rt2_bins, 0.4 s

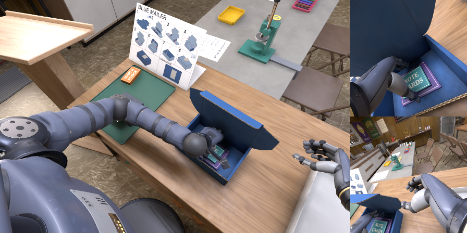R 615 -220 245, 3 82 -57, 100 -4 0, 37, tips 15 21 125, 21 73 125, 4 73 125, -12 73 121, -27 75 110. L 513 9 48, 2 0 -100, -99 -10 -2, 96, tips 15 9 124, 21 -102 125, 4 -102 126, -12 -103 122, -28 -110 98. Base. Camera 213 -135 794, 34 41 -85, 73 -68 -4

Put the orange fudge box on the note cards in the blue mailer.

0 128 128 128 128 128 128 157 128 128 128 128 128 128 128 128 128 128 128 128 128 128 128 123 150 181 127 127 141 0 128 128 128 128 128 128 128 128 128 128 128 128 128 133 131 128 128 128
